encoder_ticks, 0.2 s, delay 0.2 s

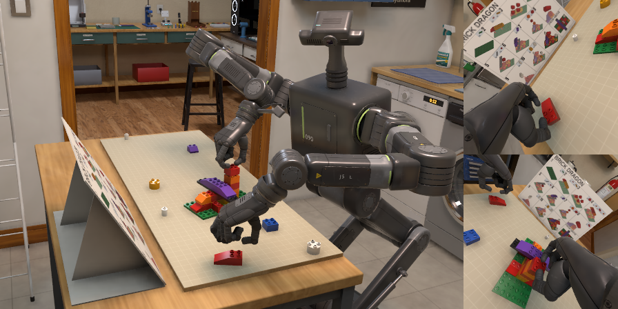R joints 132 21 -105 123 -104 75 -78, 431 -4 115, 0 2 -100, 100 7 1, 7, tips 18 31 107, 18 63 108, 6 44 66, -10 42 58, -22 41 53. L joints 107 55 -96 89 95 -53 -3, 600 260 57, 0 1 -100, -81 58 0, 14, tips 17 -26 106, 17 -67 108, 7 -43 74, -10 -40 66, -21 -39 59. Torso joints 179. Base. Camera 1183 1042 642, -55 -76 -35, -82 57 4
3550,2289,850,3445,863,2900,1155,7,18,31,107,18,63,108,6,44,66,-10,42,58,-22,41,53,3266,2678,952,3064,3133,1446,2017,14,17,-26,106,17,-67,108,7,-43,74,-10,-40,66,-21,-39,59,179,0,0,2048

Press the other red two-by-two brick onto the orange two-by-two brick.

3546,2288,848,3444,857,2898,1156,0,18,35,105,19,59,106,6,44,65,-10,43,57,-21,41,53,3266,2678,952,3063,3133,1446,2017,14,17,-26,106,17,-67,108,7,-43,74,-10,-40,66,-21,-39,59,179,0,0,2048
